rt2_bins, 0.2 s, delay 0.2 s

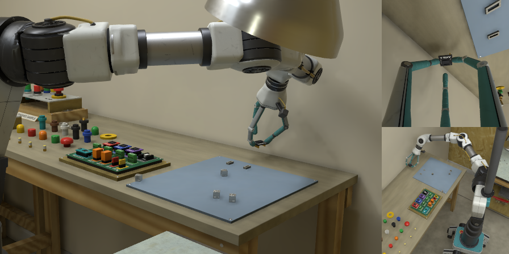R 734 -383 53, 37 33 -87, -28 93 23, 42, tips 0 -23 199, 24 12 200, -27 15 199. Base. Camera -681 -868 418, 87 44 -22, 45 -89 2

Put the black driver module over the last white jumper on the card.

0 104 126 128 95 110 182 216 128 128 128 128 128 128 128 128 128 128 128 128
